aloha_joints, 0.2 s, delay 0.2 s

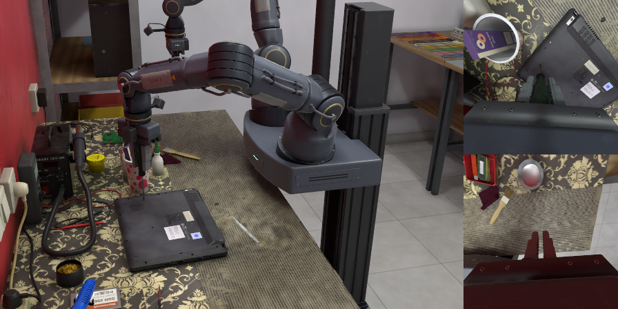R joints 0 3 -23 111 -20 60 -13, 342 -377 233, 0 0 -100, 0 -100 0, 8. L joints 19 56 50 91 -63 73 -87, 508 116 130, 0 0 -100, -65 76 0, 26. Torso joints 498. Base. Camera 588 1452 747, -22 -89 -41, -97 23 1
[0.336, 0.974, 0.879, 1.580, -1.101, 1.274, -1.523, 0.24, -0.005, 0.051, -0.398, 1.945, -0.350, 1.039, -0.234, 0.07, 0.498, 0.000, 0.000, 0.000]

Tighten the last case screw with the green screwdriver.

[0.265, 0.917, 0.754, 1.581, -1.010, 1.204, -0.677, 0.00, -0.004, 0.051, -0.398, 1.946, -0.350, 1.038, -0.234, 0.08, 0.498, 0.000, 0.000, 0.000]
